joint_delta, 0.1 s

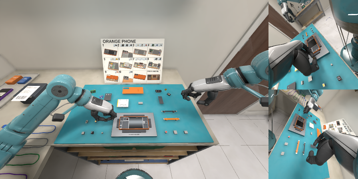R joints 46 64 -18 127 95 -83 -15, 400 -246 151, 0 -1 -100, 42 91 0, 13, tips 17 27 106, 17 67 108, 6 43 74. L joints 43 41 -33 127 82 -89 -19, 363 127 64, -9 -1 -100, -12 99 0, 2, tips 18 -33 107, 19 -58 109, 7 -43 67. Torso joints 261. Base. Head 0 46. Camera 167 0 467, 70 0 -72, 0 -100 0

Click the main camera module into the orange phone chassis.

R499500501500501501500501t500500500i499500500m500500500 L543416437450443501516498t500498498i500504498m500500500
